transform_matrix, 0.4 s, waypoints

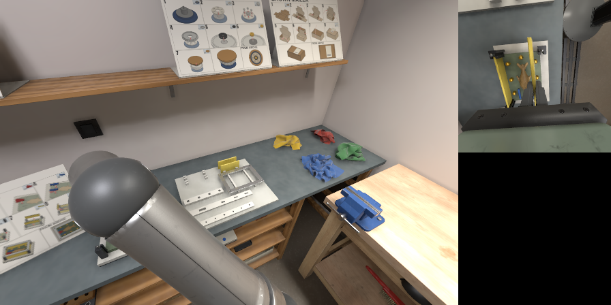R 513 287 1020, 0 0 -100, -100 1 0, 5. Base. Camera 11 114 1604, 73 -33 -60, -41 -91 0
matrix: -0.005 -1.000 0.004 0.513 -1.000 0.005 -0.003 0.287 0.003 -0.004 -1.000 1.020; gripper: 0.005
base: 0.000 0.000 0.000

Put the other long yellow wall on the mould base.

matrix: -0.006 -1.000 0.002 0.487 -1.000 0.006 -0.001 0.316 0.001 -0.002 -1.000 1.012; gripper: 0.000
